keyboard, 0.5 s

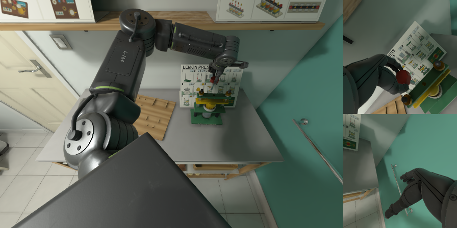R 500 258 66, 0 100 0, 74 0 67, 81, tips 13 -10 103, 18 89 104, 3 90 105, -11 90 102, -24 88 86. L 224 352 501, 0 100 0, -22 0 -98, 36, tips 12 -16 104, 20 -64 105, 5 -64 105, -8 -36 47, -18 -35 43. Base. Head 48 52. Camera 663, 0 79 61, 100 0 0

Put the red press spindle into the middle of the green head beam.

L> d9 f14 s7 x14
